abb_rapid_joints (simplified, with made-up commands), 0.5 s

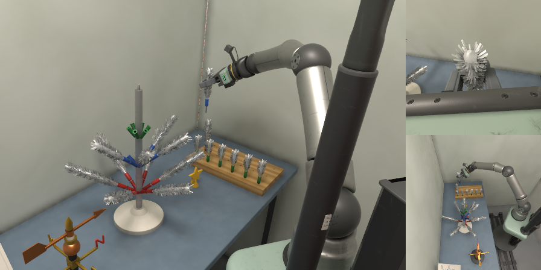R joints 14 41 9 71 61 50 -94, 779 49 357, 55 66 -51, 77 -63 1, 30. Torso joints 547. Base. Camera -441 520 787, 83 -33 -45, -33 -94 8
MoveAbsJ [14.3,41.0,8.9,71.1,61.1,50.2,-94.2], v10, fine, tool0;
g_MoveTo 30.1;
Set_torso [547.2];
Set_base [0.0,0.0,0.0];

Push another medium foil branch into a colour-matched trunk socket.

MoveAbsJ [-1.2,31.0,-0.3,68.9,42.5,51.1,-68.5], v300, fine, tool0;
g_MoveTo 27.3;
